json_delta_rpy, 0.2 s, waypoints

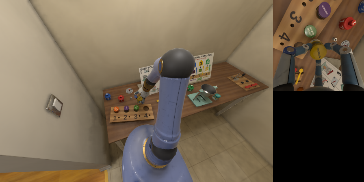R 448 -6 138, 14 25 -96, 99 -5 13, 39, tips 0 -28 146, 24 13 146, -24 14 146. Base. Head -14 50. Camera 15 132 785, 62 -16 -77, -24 -97 0

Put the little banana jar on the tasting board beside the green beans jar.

{"arm": {"position": {"x": -31.4, "y": -33.3, "z": -9.2}, "rotation": {"roll": 0.1, "pitch": 0.5, "yaw": 4.5}, "grip": 0.17, "thumb": {"thumb_x": 0.0, "thumb_y": 6.6, "thumb_z": -2.6}, "index": {"index_x": -8.4, "index_y": -5.3, "index_z": -3.0}, "middle": {"middle_x": 9.0, "middle_y": -5.1, "middle_z": -3.6}}, "base": {"forward": 0.1, "left": 0.1, "turn_left": 0.0}}
